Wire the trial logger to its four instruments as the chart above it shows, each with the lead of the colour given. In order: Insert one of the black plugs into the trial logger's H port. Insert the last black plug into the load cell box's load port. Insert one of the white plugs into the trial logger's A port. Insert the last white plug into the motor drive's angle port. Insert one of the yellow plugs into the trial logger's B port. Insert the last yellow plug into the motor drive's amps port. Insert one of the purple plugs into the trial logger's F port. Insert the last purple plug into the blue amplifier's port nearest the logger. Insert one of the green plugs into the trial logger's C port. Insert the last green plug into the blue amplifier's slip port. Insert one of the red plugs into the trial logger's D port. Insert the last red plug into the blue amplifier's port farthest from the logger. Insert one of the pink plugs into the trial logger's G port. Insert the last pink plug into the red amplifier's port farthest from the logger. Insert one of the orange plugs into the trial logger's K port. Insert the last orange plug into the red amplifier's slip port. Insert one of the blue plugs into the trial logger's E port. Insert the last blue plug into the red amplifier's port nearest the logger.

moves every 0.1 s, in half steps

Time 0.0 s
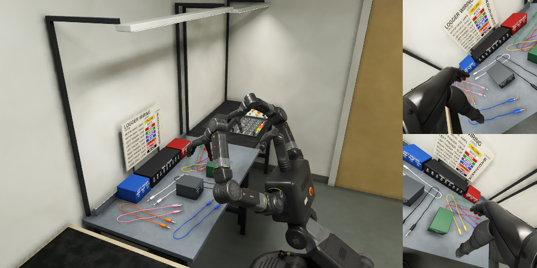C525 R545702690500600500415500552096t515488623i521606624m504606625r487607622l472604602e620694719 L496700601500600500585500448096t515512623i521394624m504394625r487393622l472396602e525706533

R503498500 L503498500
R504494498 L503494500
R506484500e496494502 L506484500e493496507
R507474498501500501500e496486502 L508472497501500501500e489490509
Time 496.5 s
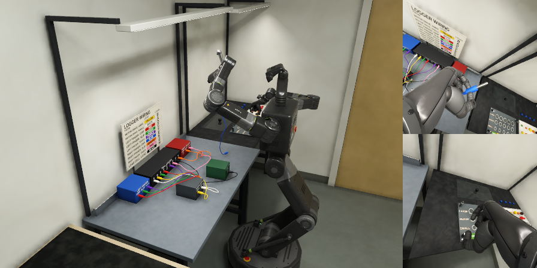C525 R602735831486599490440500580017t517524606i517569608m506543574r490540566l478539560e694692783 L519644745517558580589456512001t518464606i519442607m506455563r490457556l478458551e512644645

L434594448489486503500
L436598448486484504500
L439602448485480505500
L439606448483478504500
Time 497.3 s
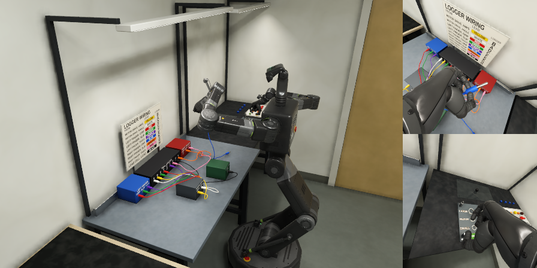C525 R602735831486599490440500580017t517524606i517569608m506543574r490540566l478539560e694692783 L494687724494573568583466544001t518464606i519442607m506455563r490457556l478458551e505664628

L441606449483476501500e495536482
L441606449482476500500e495538485
L441606449481476497500e495540488
L441606446481476497500e495538490
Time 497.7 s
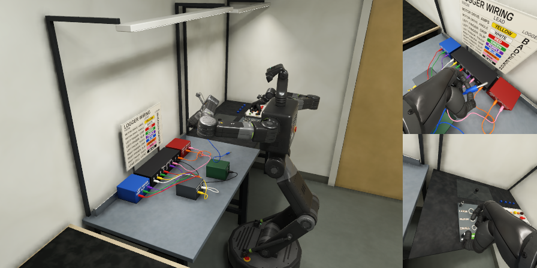C525 R602735831486599490440500580017t517524606i517569608m506543574r490540566l478539560e694693783 L482709713484581556575473561001t518464606i519442607m506455563r490457556l478458551e504672624

L441604446483476498500e497542497
L442606448483476498500e497544503
L442606451483474495500e498540509
L442604451484474494500
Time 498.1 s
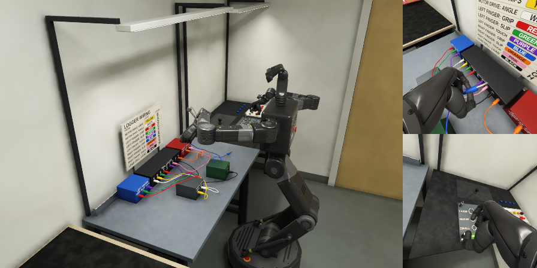C525 R602735831486599490440500580017t517524606i517569608m506543574r490540566l478539560e694693783 L471729704478587544564479574001t518464606i519442607m506455563r490457556l478458551e503680624

L442606451484476494500
L442604451484476494500
L451596456487478494500t503481490i505521481e503540521
L458588463488482495500e503534527
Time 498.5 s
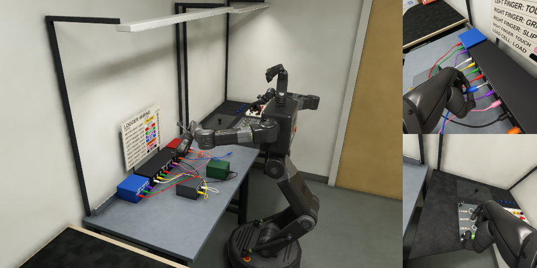C525 R601735831486599490440500580017t517524606i517569608m506543574r490540566l478539560e694693783 L458753692477593529547485587001t518464606i519442607m506455563r490457556l478458551e503690627

L472576475493488496500
L484570482494492497500
L494558492499496499500
L497552497
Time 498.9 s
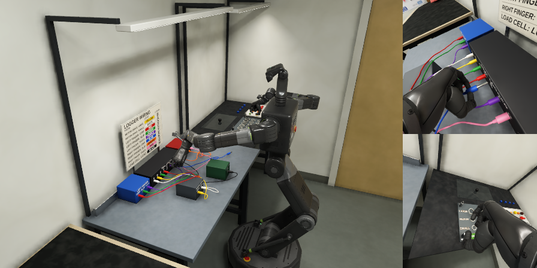C525 R601735831486599490440500580017t517524606i517569608m506543574r490540566l478539560e694692783 L454768688477595523541488590001t518464606i519443607m506455563r490457556l478458551e504697631

L500546500
L500540497
L500528497
L500518497
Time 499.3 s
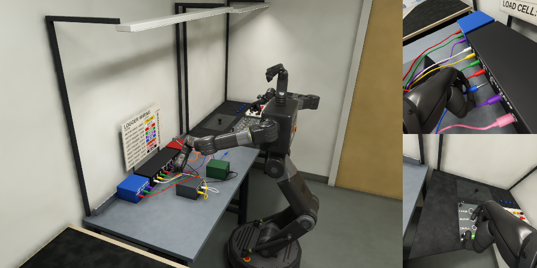C525 R601735831486599490440500580017t517524606i517569608m506543574r490540566l478539560e694692783 L454776688477595523541488590001t518464606i519443607m506455563r490457556l478458551e505701633

L500508500
Lt503478485i505521486
hold
hold
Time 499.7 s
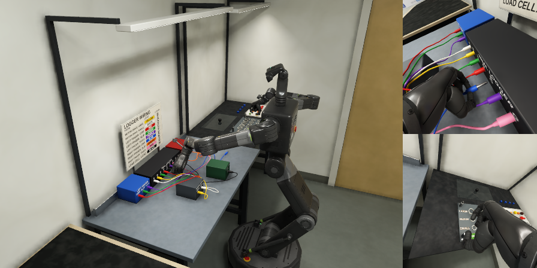C525 R601735831486599490440500580017t517524606i517569608m506543574r490540566l478539560e694692783 L454777689477594523541488590000t518464605i518442607m506455563r490457556l478458551e505702633

hold
hold
L500500497
L501500496
hold
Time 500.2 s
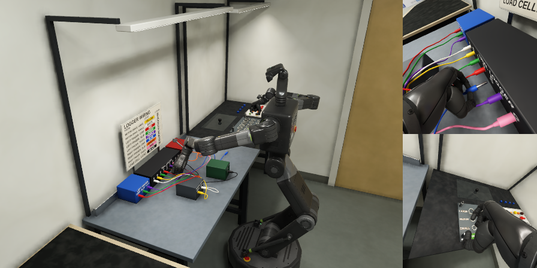C525 R601735831486599490440500580017t517524606i517569608m506543574r490540566l478539560e694692783 L454778688477594523541488590000t518464605i518442607m506455563r490457556l478458551e505702633

hold
hold
L496498502495500490500
L492496503493502483500e499490526
L488496505494502486500
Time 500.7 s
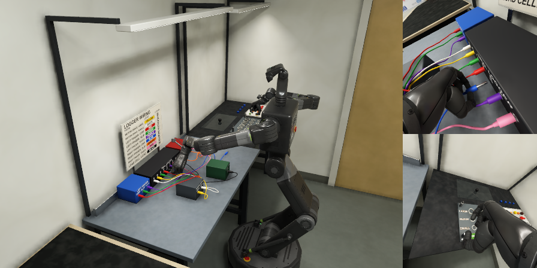C525 R602735831486599490440500580017t517524606i517569608m506543574r490540566l478539560e694692783 L454777689483596521541488590000t518464605i518442607m506455563r490457556l478458551e505701636

L486498504497500494500
L485500505
L485498505
hold
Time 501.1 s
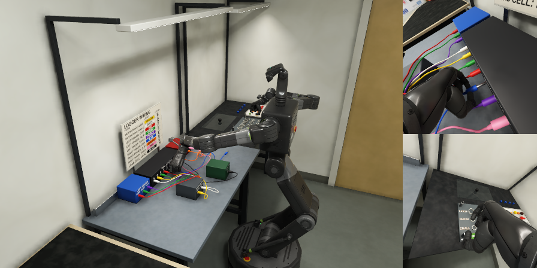C525 R601735831486599490440500580017t517524606i517569608m506543574r490540566l478539560e694692783 L451777690485597520541488591000t518464605i518442607m506455563r490457556l478458551e505701639

L496500499
hold
hold
hold
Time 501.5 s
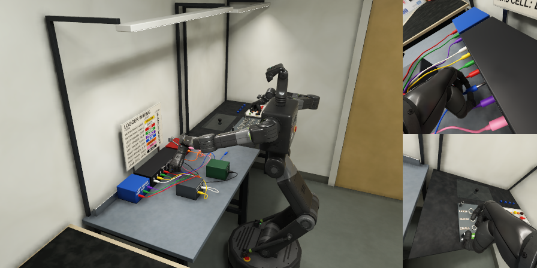C525 R602735831486599490440500580017t517524606i517569608m506543574r490540566l478539560e694692783 L451777690485597520541488591000t518464606i518442607m506455563r490457556l478458551e506701640

L492500500
L486500504
L485500505
L486500504
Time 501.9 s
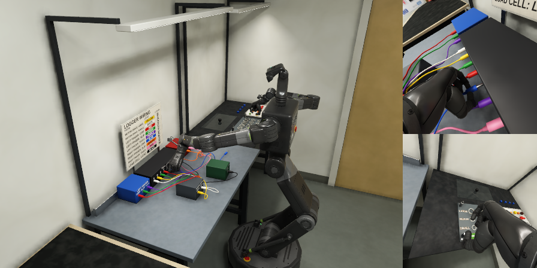C525 R602735831486599490440500580017t517524606i517569608m506543574r490540566l478539560e694692783 L449777691485597519540488591000t518464605i518442608m506455563r490457556l478458551e506702642

L487500502
hold
hold
hold
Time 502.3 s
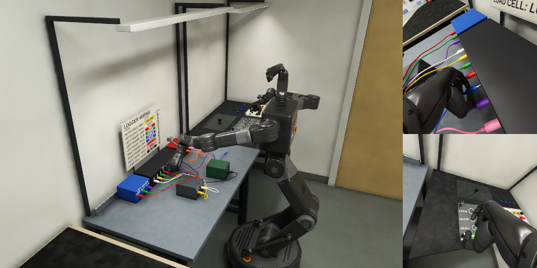C525 R602735831486599490440500580017t517524606i517569608m506543574r490540566l478539560e694692783 L449777691485597519541488591000t518464605i518442607m506455563r490457556l478458551e506702643

hold
hold
Lt502482489i504517489
Lt500494497i501507497
Lt500501500i500500501
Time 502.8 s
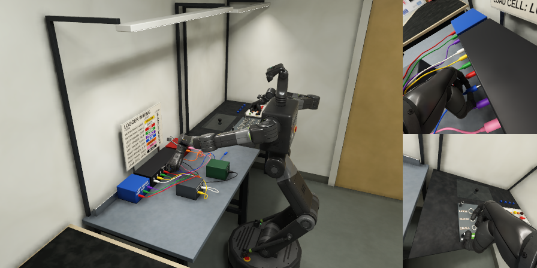C525 R602735831486599490440500580017t517524606i517569608m506543574r490540566l478539560e694692783 L448777691485597519541488591001t518465606i518442608m506455563r490457556l478458551e506702643

Lt500501500i500499500
Lt500501500i500498500
Lt500502499i500497499
Lt500504499i499495499m500501502r500501501l500501501
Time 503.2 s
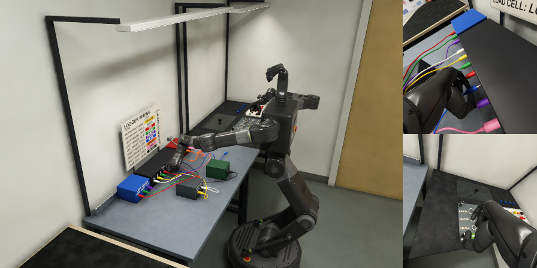C525 R602735831486599490440500580017t517524606i517569608m506543574r490540566l478539560e694692783 L448777691485597519541488591004t518467606i518441607m506455563r490457556l478458551e506702643

Lt500505500i499494500m500501505r500501502l500501504
Lt500504501i499493501m500502507r500502506l500501503
Lt500503501i499493501m500501507r500501504l501501506
Lt500502501m500500503l501501504
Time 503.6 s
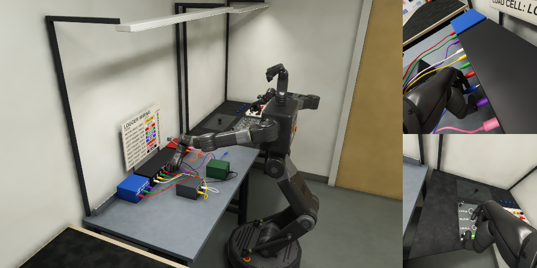C525 R602735831486599490440500580017t517524606i517569608m506543574r490540566l478539560e694692783 L448777692485597519541488591009t518471606i518438606m506457570r490459560l478460555e506702643

L501498490i499494502m500500502r500502503l501501504
L508494488499500501500i499494502m500500502r500502503l500500502
L513494485496500502500t500499500i499494502r500501503
L516498485493500502500t500498500m500500502l500500501
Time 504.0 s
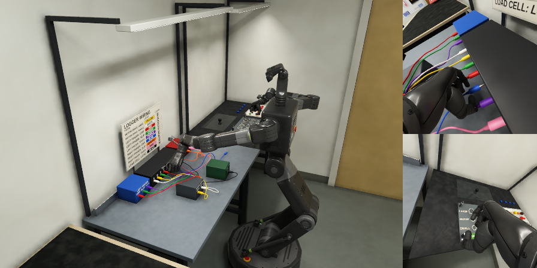C525 R601735831486599490440500580017t517524606i517569608m506543574r490540566l478539560e694692783 L450776690484597518541490591012t518472607i517434608m506457572r490461564l478461559e506701641

L518500486493502502500m500500502r500499502
L519500488493500502500i500499501
L514500491496500502500
Li500501501
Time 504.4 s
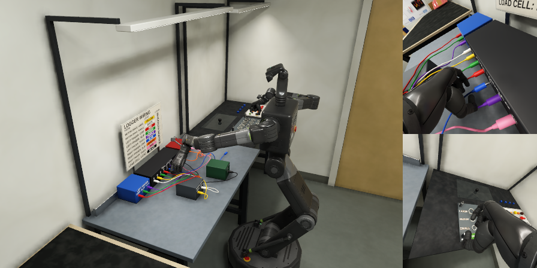C525 R601735831486599490440500580017t517524606i517569608m506543574r490540566l478539560e694692783 L453776688482597513542495591011t518471607i517432609m506457574r490460566l479461560e505701639

Li500502500
Lt500499500i500503500
Lt500497500i501506499
Li501506499
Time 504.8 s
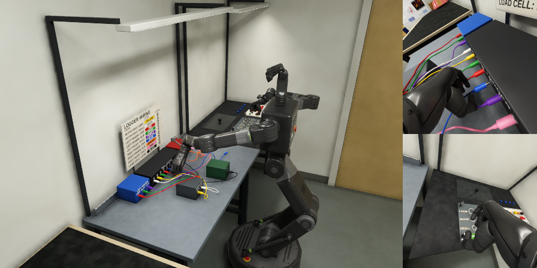C525 R601735831486599490440500580017t517524606i517569608m506543574r490540566l478539560e694692783 L453776688482598513542495591007t518469607i518436609m506457574r490460566l479461560e505701639

Lt500497500i501506499
Li501506500
Lt500498500i500504500
Lt500498500
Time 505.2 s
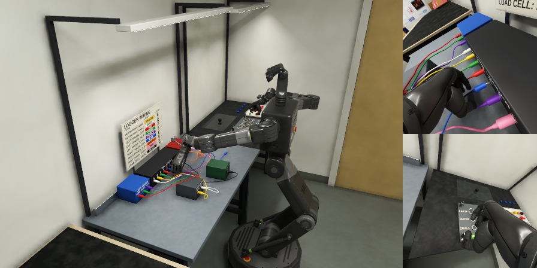C525 R601735831486599490440500580017t517524606i517569608m506543574r490540566l478539560e694692783 L453776688482597514542495591001t518466607i519443608m506457574r490460566l479461560e505701639

Lt500497500
Lt500497500
Lt500498498i501504498m500500499l500500499
Lt500500499i500501500m500499500l501500500
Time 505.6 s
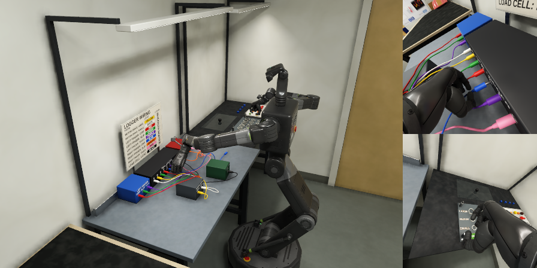C525 R601735831486599490440500580017t517524606i517569608m506543574r490540566l478539560e694692783 L453776688482597514542495591000t518463606i519445607m506457574r490460566l478461559e505701639

Lt500499499i500503499
Lt501494497i501505497m500500497r500500498l500500498
Lt500501500i500499500m499500500r499500500l499500500
Lt500501501m500500501r500500501l500500501
Lm500500502l500500501
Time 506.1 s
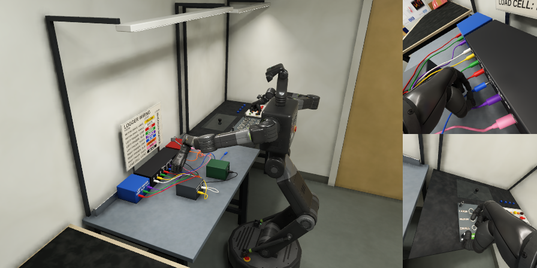C525 R601735831486599490440500580017t517524606i517569608m506543574r490540566l478539560e694692783 L453776688482597514542495591000t518462605i519445607m506456573r490460565l478461559e505701639

L496500499
L489500503
L486500506
L483498507
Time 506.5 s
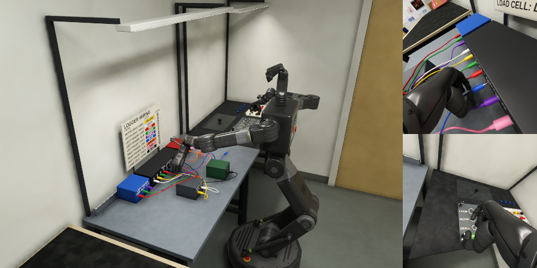C525 R601735831486599490440500580017t517524606i517569608m506543574r490540566l478539560e694692783 L452776689482597514542495591000t518463606i519444607m506457574r490460566l478461560e506701641

L482498505
L481498507
L476498508t501500501
L472498510i500500501
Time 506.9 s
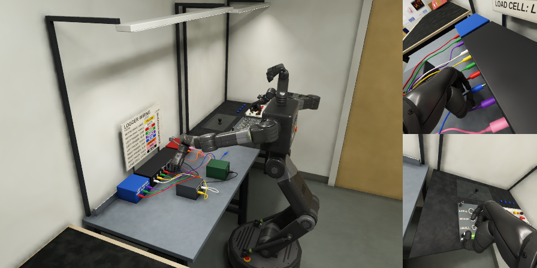C525 R602735831486599490440500580017t517524606i517569608m506543574r490540566l478539560e694692783 L450776689483598513541495591000t517462606i519444607m506457574r490460566l478461560e506702643

L472498510
hold
hold
L489500503
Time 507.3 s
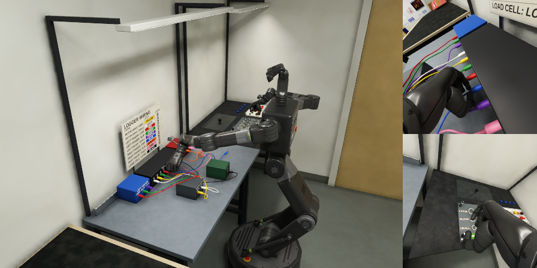C525 R602735831486599490440500580017t517524606i517569608m506543574r490540566l478539560e694692783 L448776691483598513541495591000t517462606i519444608m506457574r490460566l478461560e506702645

Lt502500501
Li500499501
L490500502
L496500499e497490497
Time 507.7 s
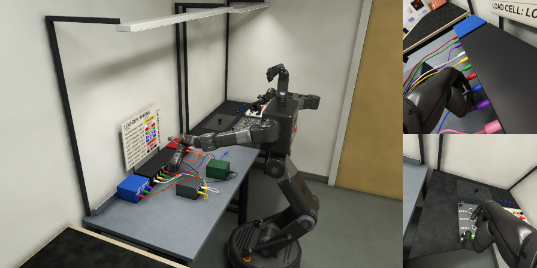C525 R602735831486599490440500580017t517524606i517569608m506543574r490540566l478539560e694692783 L448776691483598513541495591000t517462606i519443608m506457574r490460566l478461560e506702645

L503500497
L504500496
Lt502501500
Li500500499
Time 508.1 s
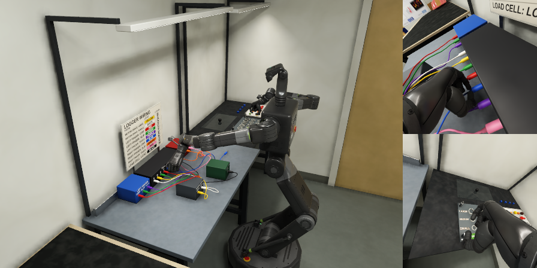C525 R601735831487599490440500580017t517524606i517569608m506543574r490540566l478539560e694692783 L449776690482597514542495591000t518462607i519443609m506457574r490460566l478461560e506701644

hold
hold
Lt499506500i499495500
Lt499509500i499491500
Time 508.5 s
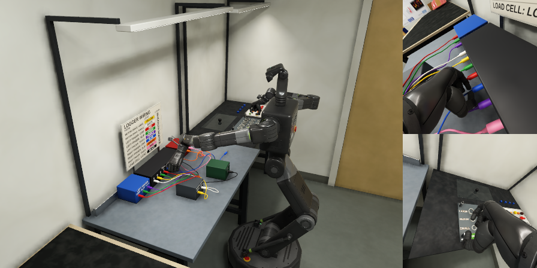C525 R601735831486599490440500580017t517524606i517569608m506543574r490540566l478539560e694692783 L449776690482597514542495591000t519464607i519442608m506457574r490460566l478461560e506701644

Lt498508500
hold
hold
Li499497501
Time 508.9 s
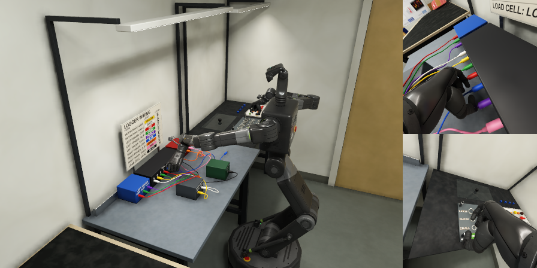C525 R602735831486599490440500580017t517524606i517569608m506543574r490540566l478539560e694692783 L449776690482597514542495591010t517472607i518436607m506457574r490460566l478461560e506701644

L498496496
L500488497
L504476496
L507462495
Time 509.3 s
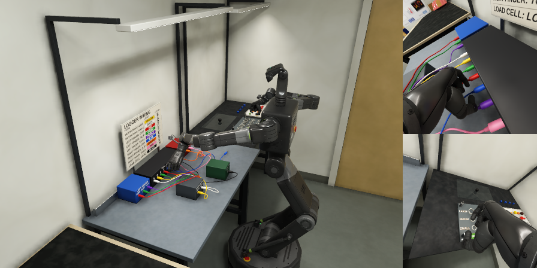C525 R601735831487599490440500580017t517524606i517569608m506543574r490540566l478539560e694692783 L449774690482598513542495591012t517472607i517433608m506457574r490460566l478461560e505699643

L510448492t500504500i500497500
L514436494
L514434494
L512442492e493464481
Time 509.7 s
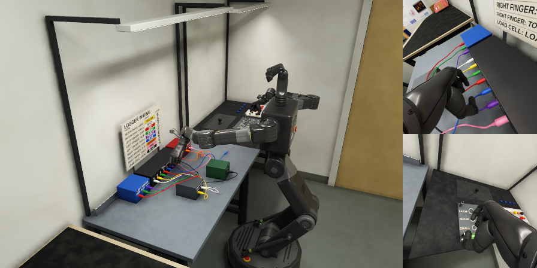C525 R601735831486599490440500580017t517524606i517569608m506543574r490540566l478539560e694692783 L452760689482597514542495591017t517475607i517430608m506457574r490460566l478461560e504694637

L510456492
L507468495
L504482496
hold
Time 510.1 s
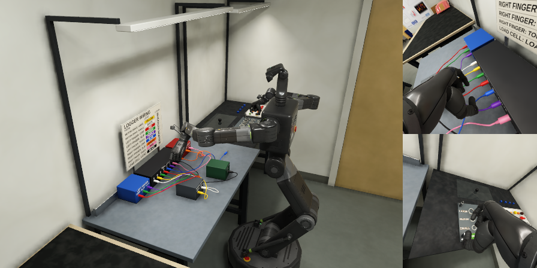C525 R602735831486599490440500580017t517524606i517569608m506543574r490540566l478539560e694692783 L453755688482597514542495591017t517475607i517430608m506457574r490460566l478461560e503689635

hold
hold
B500499495
B498496482
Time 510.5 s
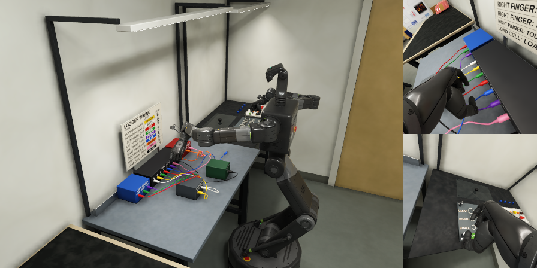C525 R603735831486599490441500580017t517524606i517569608m506543574r490540566l478539560e695692783 L453755690483597514543495590017t517475607i517430608m506457574r490460566l478461560e503689635

B495493464
B493490450
B492488442
B491488441
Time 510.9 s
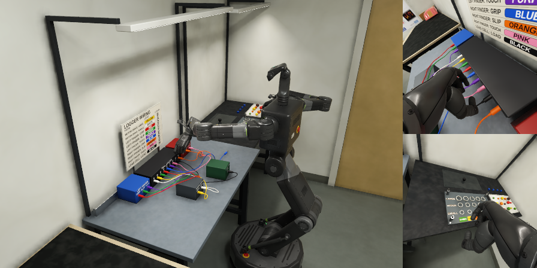C525 R631735833485599492454500589017t517524606i517569608m506543574r490540566l478539560e711692773 L461755717485597516556495583017t517475607i517430608m506457574r490460566l478461560e501689653

B492490448
B495493462
B498496481
hold
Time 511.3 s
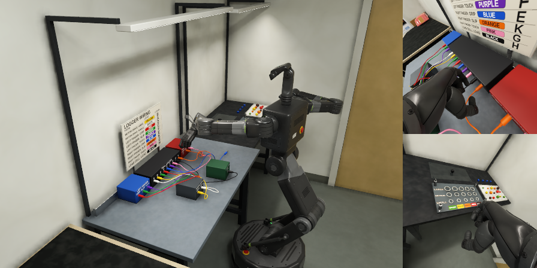C525 R648735832484598494462500593017t517524606i517569608m506543574r490540566l478539560e725692762 L468755732486597518563495577017t517475607i517430608m506457574r490460566l478461560e502689668

hold
hold
hold
hold
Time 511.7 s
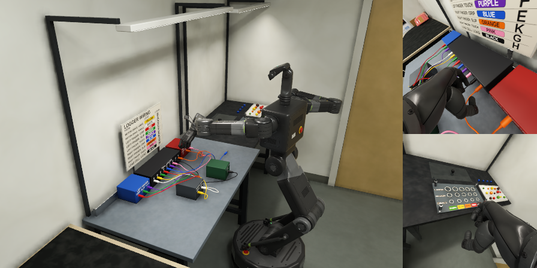C525 R647735832484599493462500593017t517524606i517569608m506543574r490540566l478539560e725692762 L468755732486598518563495577017t517475607i517430608m506457574r490460566l478461560e502689668

hold
hold
hold
L511504502500508500500
L526506507501516501500
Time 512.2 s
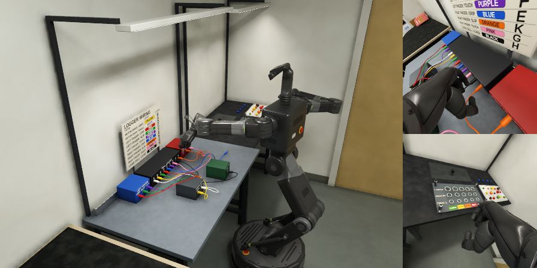C525 R647735832484599493462500593017t517524606i517569608m506543574r490540566l478539560e725692763 L468755732486597518564495577017t517475607i517430608m506457574r490460566l478461560e502689667

L550512513501530501500
L569518519500540503500
L591524525502552504500
L601524532503560506500e498502493
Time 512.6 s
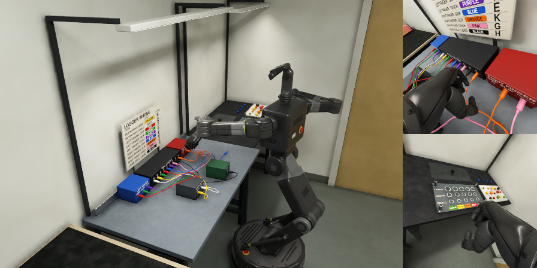C525 R647735832484599493462500593017t517524606i517569608m506543574r490540566l478539560e725692763 L482759736490597522583496556017t517475607i517430608m506457574r490460566l478461560e502691665

L606524531503566503500e500500500
L608524533503566503500e502504504
L611524532504566501500e503510506
L609526534504566501500e505512512
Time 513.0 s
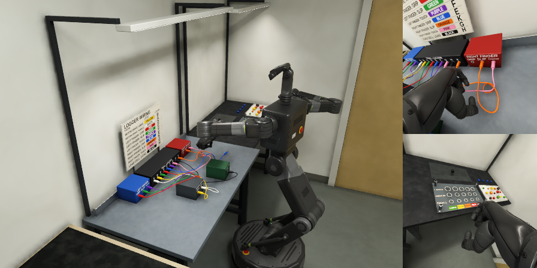C525 R647735832484599493462500593017t517524606i517569608m506543574r490540566l478539560e725692763 L502763743497597526598498519017t517475607i517430608m506457574r490460566l478461560e502692665

L609530534504568501500e507514517
L607532534507566501500e510518522
L595530529506558500500e510514522
L581526524506550500500
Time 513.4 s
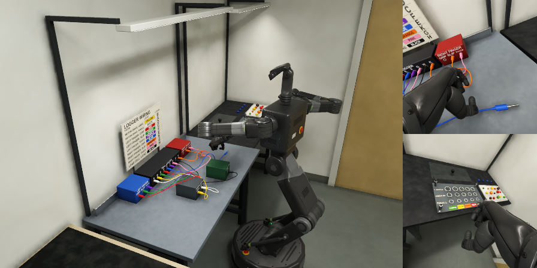C525 R647735832484599493462500593017t517524606i517569608m506543574r490540566l478539560e725692763 L527770751510596528595500468017t517475607i517430608m506457574r490460566l478461560e504694669

L559520518503536500500
L536514511503522500500
L516506506501512499500
hold
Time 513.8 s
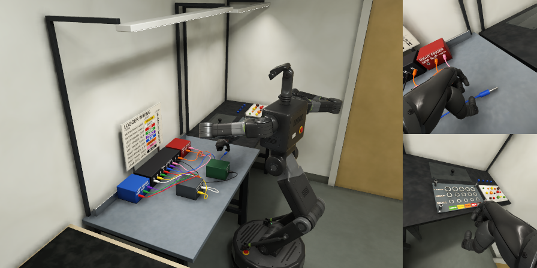C525 R647735832484599493462500593017t517524606i517569608m506543574r490540566l478539560e725692763 L537773753515595527587500450017t517475607i517430608m506457574r490460566l478461560e505697672

hold
hold
hold
L502504504
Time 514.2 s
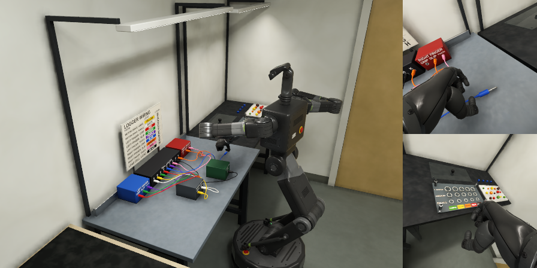C525 R647735832484599493462500593017t517524606i517569608m506543574r490540566l478539560e725692763 L537773754516595527587500450017t517475607i517430608m506457574r490460566l478461560e505697671

L505512510
L511522518
L514528523500498500500
L513532525e519524530
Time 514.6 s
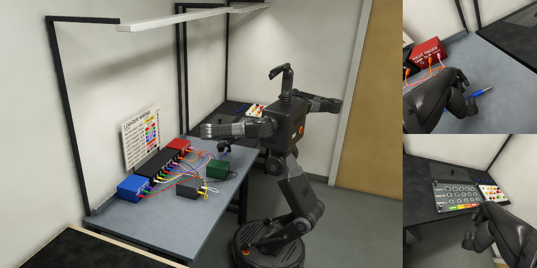C525 R648735832484599493462500593017t517524606i517569608m506543574r490540566l478539560e725692763 L539778758515595527587500451017t517475607i517430608m506457574r490460566l478461560e507700675

L510534519e518522527
L505532510e514520518
L502528504t500497500i500503500e510518509
L500520500t500495498i500505498m500500499r500500499
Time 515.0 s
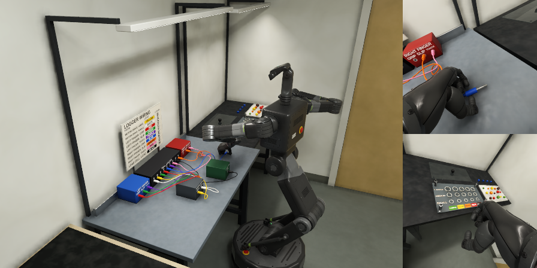C525 R647735832484599493462500593017t517524606i517569608m506543574r490540566l478539560e725693763 L540784760515595527587500451015t517474607i517432608m506457574r490460566l478461560e510704679

L497512500t500498500i500502500m499500500r499500500
L499506499t500496498i501505498m500500499r500500499l501500499
Lt501491497i502509496m500500497r500500497l501500497
Lt500501500i500501500m500500501r500500501l501500500
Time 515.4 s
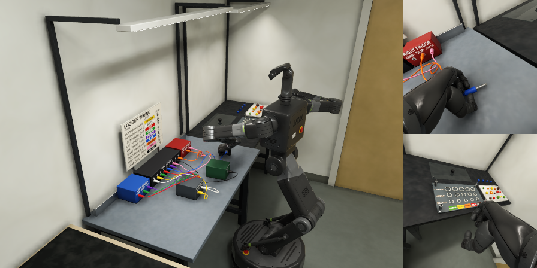C525 R647735832484599493462500593017t517524606i517569608m506543574r490540566l478539560e725692763 L540786760515595527587500451004t518467604i519439605m506457572r490460564l479461558e510706679

Lt501495499i501506499m500500499r500500499l500500499
Lt501488495i502512495m500500498r500499498l500500498
L499500499t502479489i504520488r500500497
Lt502481490m500500497r500500497l501500498
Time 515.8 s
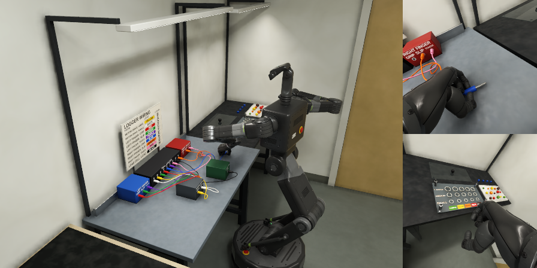C525 R647735832484599493462500593017t517524606i517569608m506543574r490540566l478539560e725692763 L540786760515595527587500451001t518465604i519441606m506457570r490460563l479461556e510706679

Lt503480489i504520488m500500497r500500497l501499498
Lm500500497l501499498
Lt503480488m500500497r500500497l500500498
Li505520486m500500497r500499497l500500498
